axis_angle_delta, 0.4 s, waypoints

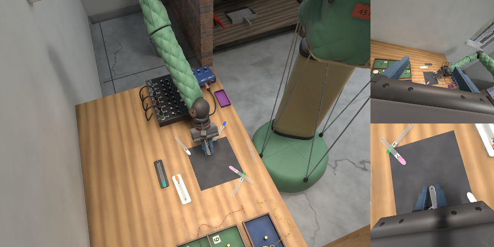R 486 -467 839, 46 30 -84, 54 -84 0, 17. L 738 -24 1432, 7 -94 -32, -94 -17 29, 110. Camera 1013 -342 1896, -51 -21 -83, -27 96 -8

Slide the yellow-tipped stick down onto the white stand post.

right position: 0.0 0.0 -0.1; rotation: 0.54 0.78 -0.31 0.1; gripper: 1.2
left position: 0.0 0.0 0.0; rotation: -0.60 -0.79 0.15 0.1
